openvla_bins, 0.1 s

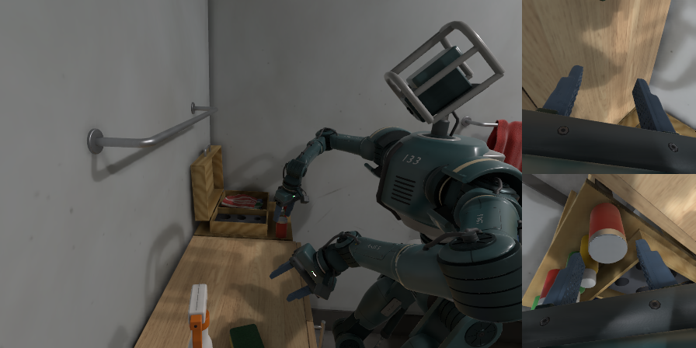R 82 163 1173, -22 86 45, -69 19 -69, 60. L 56 276 747, -69 55 47, -61 -79 4, 58. Base. Camera 585, 3 -95 -30

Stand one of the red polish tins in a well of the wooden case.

128 132 129 128 128 128 140 128 128 128 128 128 128 135 128 128 128
